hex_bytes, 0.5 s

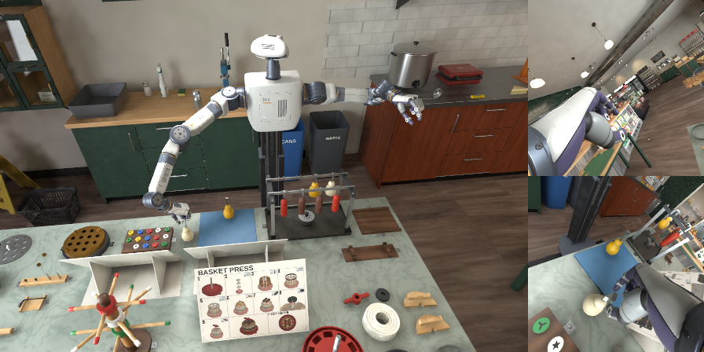R -425 1137 1100, 0 100 0, 89 0 46, 17, tips 15 24 124, 16 69 126, 6 43 74, -10 40 66, -21 39 59. L 608 654 1183, 32 64 -70, -27 77 58, 17, tips 15 -24 124, 15 -69 126, 7 -43 74, -10 -40 66, -22 -39 60. Base. Camera 1274, -2 62 78, 100 3 0

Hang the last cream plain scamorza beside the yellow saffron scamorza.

800800800800800800E547FF8368008007BB7F6800800800800800800800800800800800800800800800D2A800800800800800800800800800800800800800800800800800800
